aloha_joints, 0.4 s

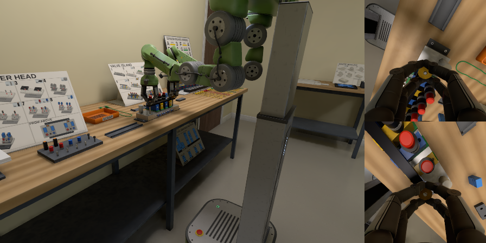R joints -13 -4 69 51 112 157 160, 516 -102 101, 0 0 -100, 81 -58 0, 0, tips 19 -5 146, 18 6 146, -18 6 145, -18 -6 146. L joints -11 -10 87 31 127 139 -16, 516 114 101, 0 0 -100, 89 45 0, 0, tips 20 1 145, 18 -6 146, -18 -3 145, -18 6 146. Torso joints 722. Base. Camera -240 965 397, 50 -80 -34, -84 -55 4
[-0.187, -0.182, 1.526, 0.548, 2.213, 2.429, -0.278, 0.00, 0.020, 0.001, 0.145, 0.018, -0.006, 0.146, -0.018, -0.003, 0.145, -0.018, 0.006, 0.146, -0.219, -0.073, 1.200, 0.897, 1.960, 2.736, 2.800, 0.00, 0.019, -0.005, 0.146, 0.018, 0.006, 0.146, -0.018, 0.006, 0.145, -0.018, -0.006, 0.146, 0.722, 0.000, 0.000, 0.000]

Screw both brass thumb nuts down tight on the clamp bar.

[-0.181, -0.193, 1.634, 0.398, 2.290, 2.322, -1.145, 0.00, 0.018, -0.008, 0.141, 0.018, 0.010, 0.138, -0.018, 0.010, 0.138, -0.018, -0.011, 0.138, -0.221, -0.067, 1.194, 0.897, 1.962, 2.734, 2.804, 0.00, 0.018, 0.004, 0.141, 0.018, -0.009, 0.139, -0.018, -0.006, 0.139, -0.018, 0.008, 0.139, 0.722, 0.000, 0.000, 0.000]
